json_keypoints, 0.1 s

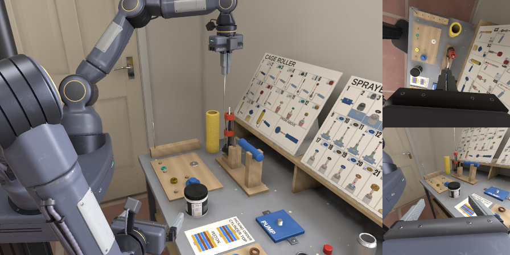R 349 -215 954, 25 93 -26, 97 -26 0, 110. L 565 251 1185, -1 0 -100, 88 48 -1, 2. Base. Camera 441 -776 1424, 0 92 -40, 100 -1 -3
{"right": {"points": [318.7, -326.7, 984.9, 285.8, -197.9, 953.9, 411.4, -231.6, 953.6]}, "left": {"points": [565.7, 251.1, 1304.5, 574.9, 256.2, 1184.5, 555.1, 245.6, 1184.6]}, "base": [0.0, 0.0, 0.000]}

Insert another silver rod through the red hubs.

{"right": {"points": [318.8, -326.9, 984.9, 285.8, -198.2, 953.9, 411.4, -231.7, 953.6]}, "left": {"points": [571.0, 248.0, 1302.9, 580.0, 252.9, 1182.9, 562.0, 243.2, 1182.9]}}
